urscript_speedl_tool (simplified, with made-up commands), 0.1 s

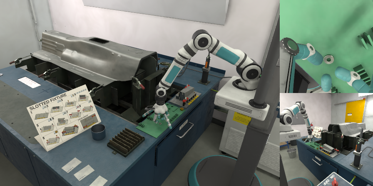R 139 952 1244, 0 100 0, 60 0 80, 29, tips 0 -22 132, 113 -37 129, 13 18 133, -13 18 133, -113 -37 129. Base. Camera 996, 0 50 87, 100 0 0

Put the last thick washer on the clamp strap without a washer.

speedl(in_tool([-0.002, 0.033, 0.085, 0.00, 0.00, -0.07]), a=5)
rq_move(208)
set_thumb([0.000, 0.000, 0.000])
set_index([0.000, 0.000, 0.000])
set_middle([0.000, 0.000, 0.000])
set_ring([0.000, 0.000, 0.000])
set_little([0.000, 0.000, 0.000])
set_base([0.000, 0.000, 0.00])
